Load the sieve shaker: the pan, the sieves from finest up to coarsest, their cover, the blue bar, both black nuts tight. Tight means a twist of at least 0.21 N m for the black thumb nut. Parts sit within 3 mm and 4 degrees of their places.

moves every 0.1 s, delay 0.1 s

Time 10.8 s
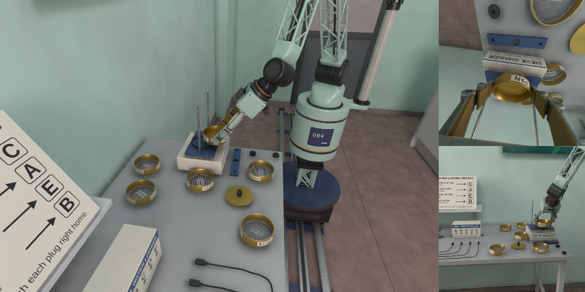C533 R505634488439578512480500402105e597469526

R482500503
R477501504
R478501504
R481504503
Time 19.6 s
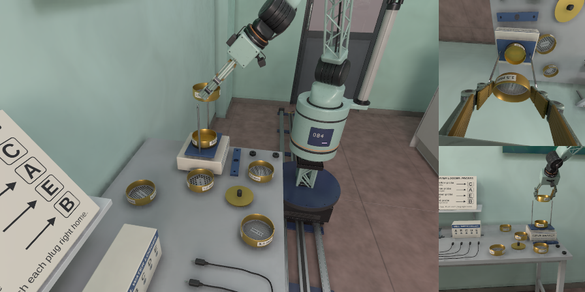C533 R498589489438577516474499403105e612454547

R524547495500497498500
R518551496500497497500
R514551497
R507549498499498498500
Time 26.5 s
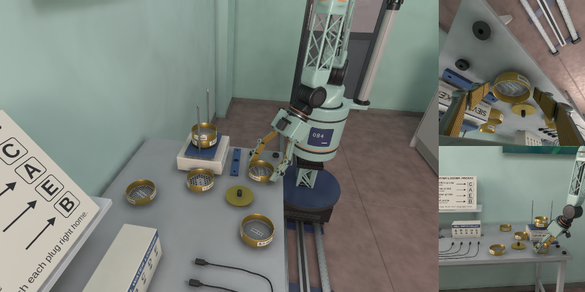C533 R550663464451583473548500412126e604477507

R501500500500500500466
hold
hold
hold
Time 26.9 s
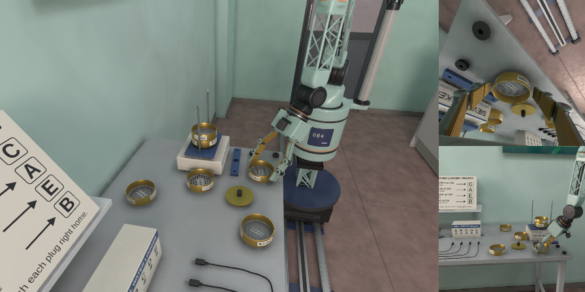C533 R551663465451583473548500412117e604477507

hold
hold
hold
hold
R499488501
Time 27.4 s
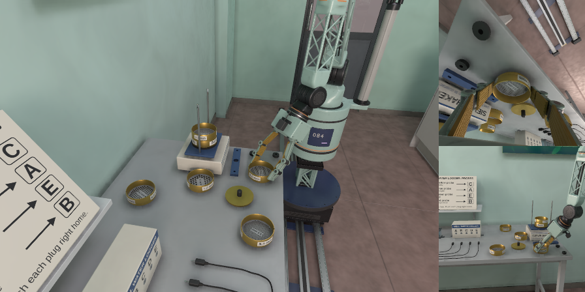C533 R551663465451583473548500412105e604477507

R496474502500502500500
R491463506500506500500
R485460509500509500500
R482462511500511500500
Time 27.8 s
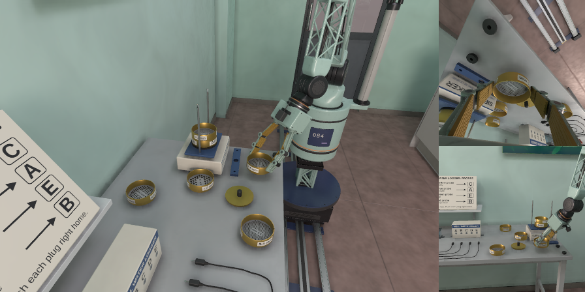C533 R548651466450583476543500410105e608470516

R480466512500512500500
R479471512501513501500
R478472514501514501500
R476471514501515502500
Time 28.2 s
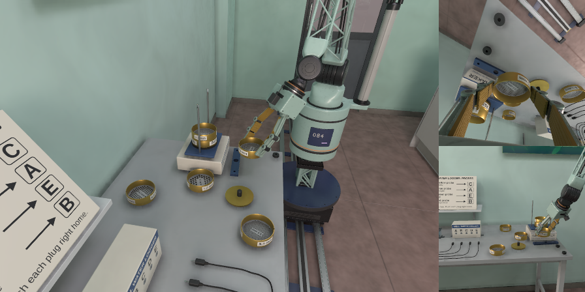C533 R539636472447584485526499404105e613461529

R474470516501516502500
R471470517501517501500
R465472519501518501500
R460475520501518501500
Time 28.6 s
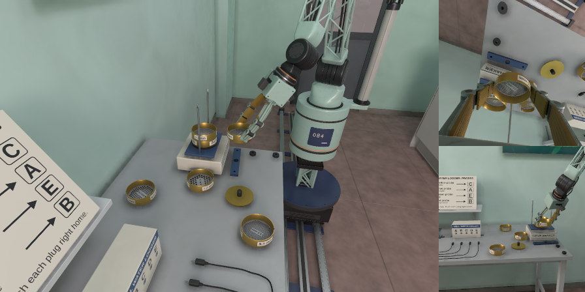C533 R527623479445584498502499400105e614458537

R456486519501516502500
R456497517501512502500
R464503511501506503500
R477502507501502503500
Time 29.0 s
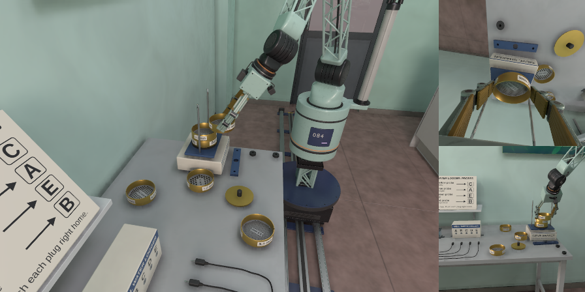C533 R509619487447584510481500402105e607459538

R489501503
hold
R501500500500500501500
R501499500
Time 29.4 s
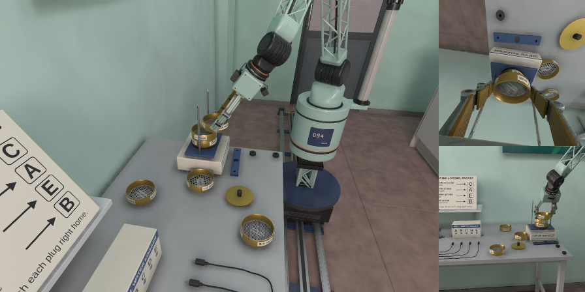C533 R504619488445583511481500402105e603461537

R498500500
R491500502
R483501504
R478501504
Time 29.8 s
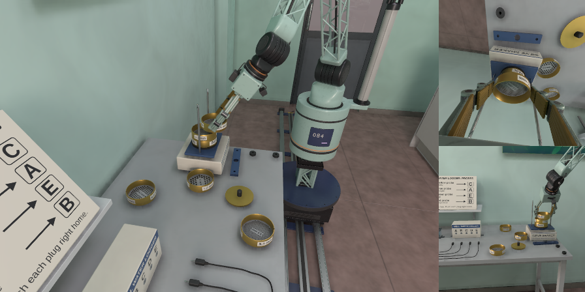C533 R502620489446583511481501402105e602461537

R477501504
R482504503
R488507502
R494509501
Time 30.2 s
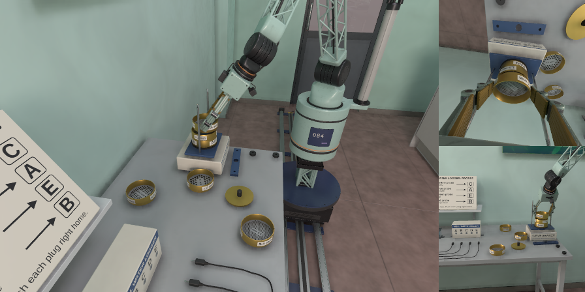C533 R493621490446584511481500402105e597464537

R498508501
R501507500
R501506500
hold
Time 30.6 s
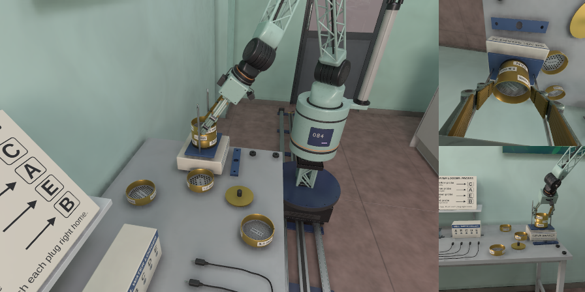C533 R492625491445583511481500402105e594465536

R500502500
hold
hold
R500500500500500500500
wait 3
R500500500500500500510
R500500500500500500508
hold
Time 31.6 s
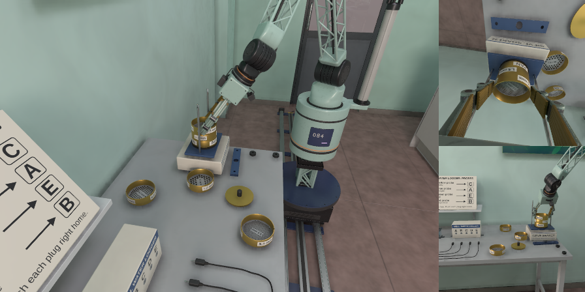C533 R492625491445583511481500402110e594466535

hold
hold
hold
R509493497
R520487492500499500500
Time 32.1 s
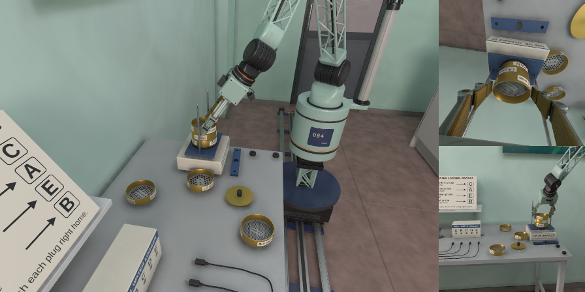C533 R493625490445583511481500402113e594466535

R531483481500496500500
R535487471500493500500
R536494462501491500500
R531501456501489500500
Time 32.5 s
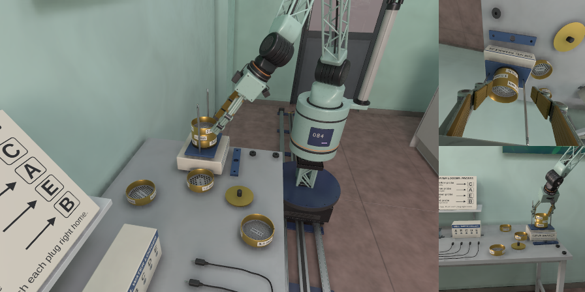C533 R506618480443582507489500401113e604461536

R528508453500487500500
R526510453499486500500
R524512452499486500500
R523514451499486500500
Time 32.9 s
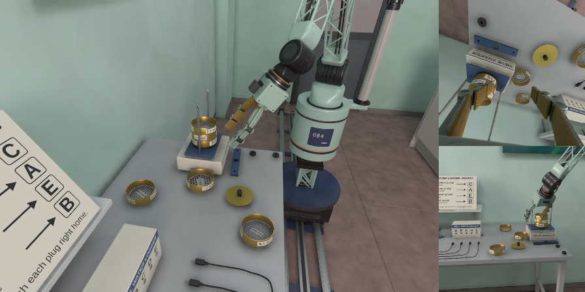C533 R518621460442581497507501400113e610463528

R523515451498486500500
R522515452498486500500
R521516452498485500500
R522516451498485501500
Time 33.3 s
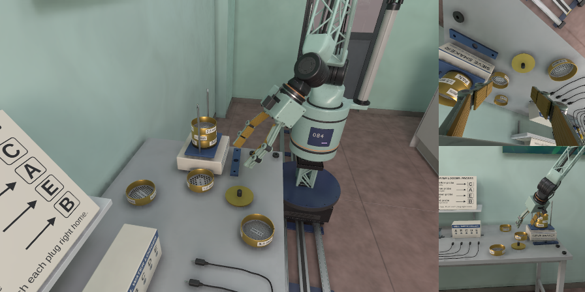C533 R528628439443581486527502404113e612468518

R521516451498485501500
R521517450497485500500
R519518452497485500500
R519518452498485500500
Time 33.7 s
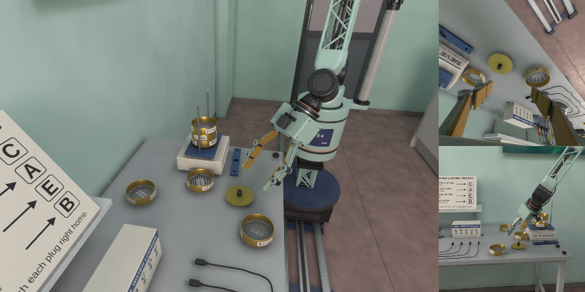C533 R537635417446580473546501411113e614474507

R516521455498487500500
R512522459497489500513
R505521471497492500500
R500516484498495500500
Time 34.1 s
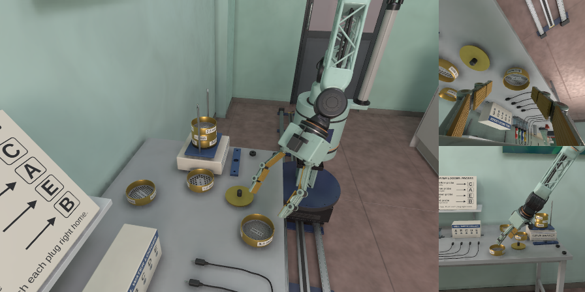C533 R544645399451579464560502420121e613482496

R498508493
hold
hold
hold
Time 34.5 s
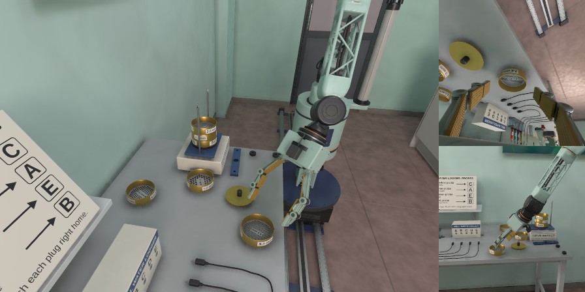C533 R543648397452579462562501422126e611486492

hold
R500500500
hold
hold
R497507497
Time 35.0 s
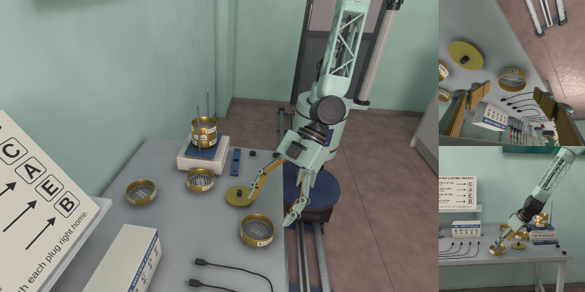C533 R543648396452579462563500422126e611486492

R493515494
R490521492
R490521493
R492519493
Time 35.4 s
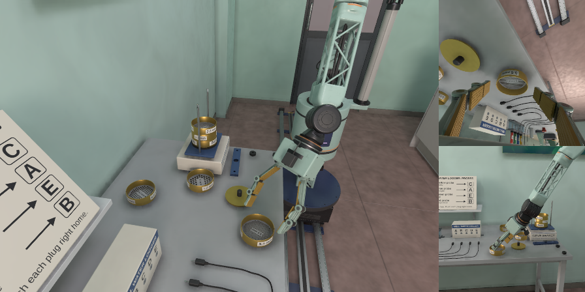C533 R540655394452579462562500422126e609490489

R494517494
R496513495
R497511497
R498506499
